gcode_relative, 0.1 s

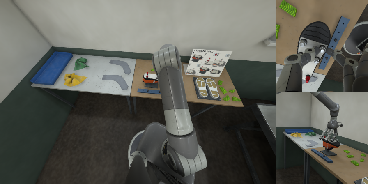R 652 239 180, 0 0 -100, -80 -60 0, 16, tips 0 -19 176, 30 121 160, 0 21 176, -30 126 155. Camera 0 187 934, 44 23 -87, 45 -89 0

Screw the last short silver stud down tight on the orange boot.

G91 G1 X0.0 Y-0.1 Z0.0 A0.0 B0.0 C0.0 S23.5
M100 (thumb) 0.0 -1.5 -0.8
